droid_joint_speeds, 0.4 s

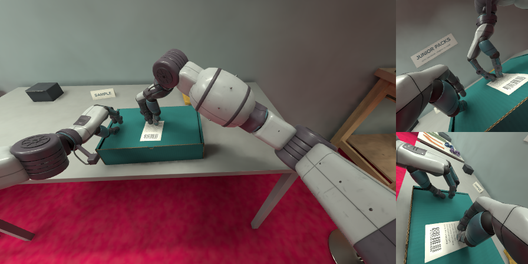R joints 98 18 -57 98 56 -81 17, 755 127 109, -1 -1 -100, 65 76 -1, 3, tips 22 46 153, 30 70 155, 6 70 155. L joints 111 76 -96 129 -8 -42 94, 731 265 113, 63 -14 -76, -74 16 -65, 9, tips 21 -45 152, 30 -75 154, 6 -75 155. Torso joints 335. Base. Head -5 42. Camera 244 -8 492, 74 -7 -67, -9 -100 0

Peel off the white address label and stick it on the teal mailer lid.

[0.00, 0.04, 0.02, 0.05, 0.02, -0.02, 0.00, 0.95, 0.000, 0.000, 0.000, 0.000, 0.000, 0.000, -0.003, -0.001, 0.000, 0.01, 0.00, 0.00, 0.01, 0.01, 0.00, -0.01, 0.74, -0.001, 0.012, 0.002, 0.000, 0.000, 0.000, 0.000, 0.000, 0.000, 0.000, 0.000, 0.000, 0.000, 0.00, 0.00]
